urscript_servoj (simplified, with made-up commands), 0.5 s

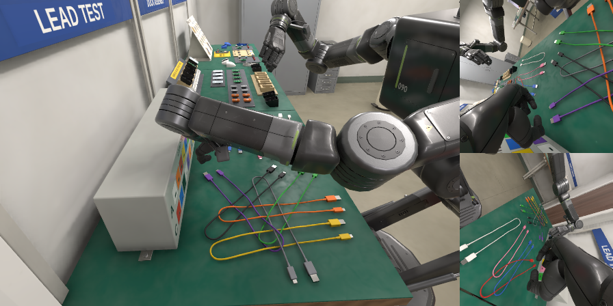R joints 39 61 0 117 101 -93 -58, 412 -301 190, 41 0 -91, 0 100 0, 10, tips 18 29 106, 17 64 108, 6 44 74, -10 40 66, -21 39 60. L joints 82 12 -58 42 103 -94 -117, 604 55 75, 24 -29 -93, 74 68 -2, 5, tips 17 -32 106, 18 -62 108, 6 -43 75, -10 -40 67, -21 -39 60. Torso joints 221. Base. Camera 567 561 431, -2 -83 -56, -100 3 -2
right: servoj([0.6860, 1.0719, 0.0025, 2.0502, 1.7643, -1.6158, -1.0079])
right: rq_move(229)
right: set_thumb([0.018, 0.029, 0.106])
right: set_index([0.017, 0.064, 0.108])
right: set_middle([0.006, 0.044, 0.074])
right: set_ring([-0.010, 0.040, 0.066])
right: set_little([-0.021, 0.039, 0.060])
left: servoj([1.4384, 0.2178, -1.0175, 0.7312, 1.7963, -1.6433, -2.0336])
left: rq_move(241)
left: set_thumb([0.017, -0.032, 0.106])
left: set_index([0.018, -0.062, 0.108])
left: set_middle([0.006, -0.043, 0.075])
left: set_ring([-0.010, -0.040, 0.067])
left: set_little([-0.021, -0.039, 0.060])
set_torso([0.221])
set_base([0.000, 0.000, 0.0000])

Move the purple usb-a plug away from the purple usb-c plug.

right: servoj([0.6867, 1.0720, 0.0022, 2.0514, 1.7646, -1.6158, -1.0066])
right: rq_move(228)
right: set_index([0.018, 0.065, 0.108])
right: set_middle([0.006, 0.043, 0.075])
right: set_ring([-0.011, 0.040, 0.066])
right: set_little([-0.022, 0.039, 0.060])
left: servoj([1.5410, 0.0148, -1.0576, 0.2193, 1.7526, -1.7996, -2.5090])
left: rq_move(240)
left: set_middle([0.006, -0.044, 0.074])
left: set_ring([-0.011, -0.040, 0.066])
left: set_little([-0.020, -0.039, 0.060])
set_base([0.000, 0.000, 0.0003])
